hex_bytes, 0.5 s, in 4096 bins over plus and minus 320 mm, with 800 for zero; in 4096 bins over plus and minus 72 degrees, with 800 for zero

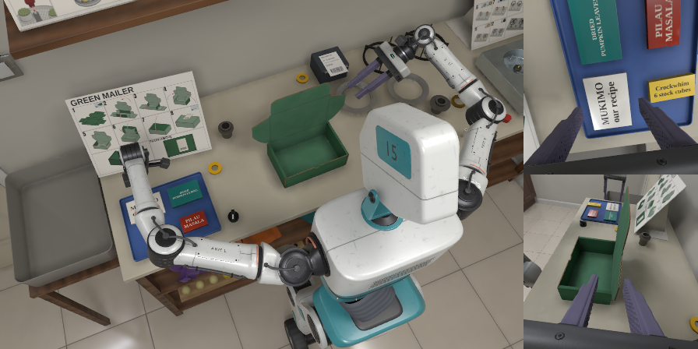R 291 1051 902, -75 58 -32, -38 2 93, 41. L -410 1205 580, -12 99 -5, 37 -1 -93, 91. Base. Camera 1280, -2 87 48, 100 2 0

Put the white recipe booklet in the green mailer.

81382C81B7FE80D7EBADC7D87FA8338007FC7F749F800800800
